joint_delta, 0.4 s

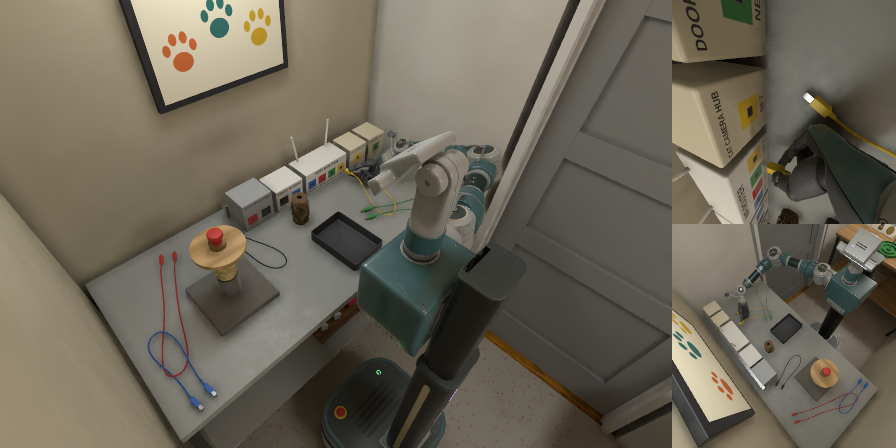R joints 78 77 -100 76 -33 46 -93, 587 -386 48, 57 82 -5, 10 -13 -99, 1, tips 17 36 124, 16 58 125, 6 46 62, -10 43 55, -22 43 50. Torso joints 617. Base. Camera -169 475 961, 48 -50 -73, -70 -71 2

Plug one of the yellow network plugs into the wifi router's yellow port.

R557478436476526508524499t501517494i503481492m500500500r500500500l501499501 T495 B500500500
